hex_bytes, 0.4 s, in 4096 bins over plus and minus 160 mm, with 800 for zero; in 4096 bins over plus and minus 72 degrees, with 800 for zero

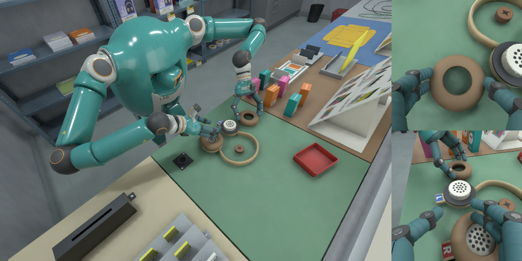R 17 506 479, 72 56 42, 52 -4 -85, 40, tips 0 -29 146, 12 28 146, -12 28 147. L 181 548 572, 11 81 -57, -98 0 -19, 75, tips 0 48 145, 12 -42 146, -12 -45 146. Base. Camera 578, -7 74 67, 100 10 0

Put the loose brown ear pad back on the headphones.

800800800800800800A4D8008008008008008008008008009808DD6737AB7F387C8B28008A182A80077581E800798817800800800
